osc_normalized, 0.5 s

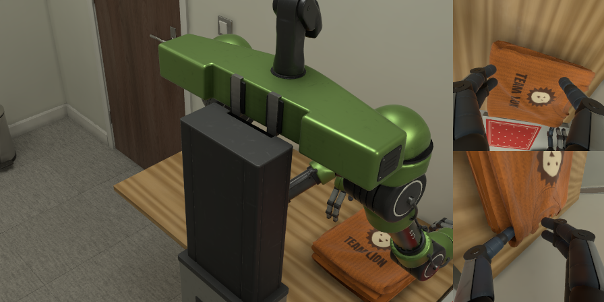R 625 -163 884, 2 77 -64, 2 64 77, 40, tips 0 -29 146, 12 28 147, -12 28 147. L 447 86 967, 0 1 -100, 99 14 0, 100, tips 0 59 146, 12 -58 147, -12 -58 146. Base. Camera -716 -625 2109, 56 60 -58, 73 -68 0

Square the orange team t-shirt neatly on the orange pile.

[-0.004, -0.150, 0.031, 0.000, 0.000, 0.000, 0.36, 0.000, 0.000, 0.000, 0.000, 0.000, 0.000, 0.000, 0.000, 0.000, 0.000, 0.000, 0.000, 0.000, 0.000, 0.000, -0.59, 0.000, 0.000, 0.000, 0.000, 0.000, 0.000, 0.000, 0.000, 0.000, 0.000, 0.000, 0.000]
